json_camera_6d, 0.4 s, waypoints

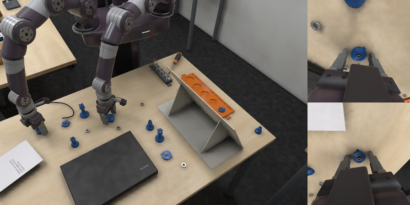R -543 127 1124, 0 66 75, -86 -39 34, 58. L -221 71 1175, 0 66 75, 41 -69 60, 66. Base. Camera 942, 0 -67 -75
{"right": {"position": [-0.543, 0.127, 1.124], "rotation": [-0.516, 0.643, -0.566, -0.857, -0.386, 0.343], "gripper": 0.058}, "left": {"position": [-0.221, 0.071, 1.175], "rotation": [-0.914, -0.302, 0.272, 0.406, -0.688, 0.602], "gripper": 0.066}, "base": [0.000, 0.000, 0.000]}

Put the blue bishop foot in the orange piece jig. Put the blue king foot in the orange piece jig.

{"right": {"position": [-0.543, 0.127, 1.124], "rotation": [-0.516, 0.642, -0.567, -0.857, -0.386, 0.343], "gripper": 0.018}, "left": {"position": [-0.221, 0.071, 1.175], "rotation": [-0.915, -0.299, 0.269, 0.402, -0.687, 0.605], "gripper": 0.026}, "base": [0.000, 0.000, 0.000]}
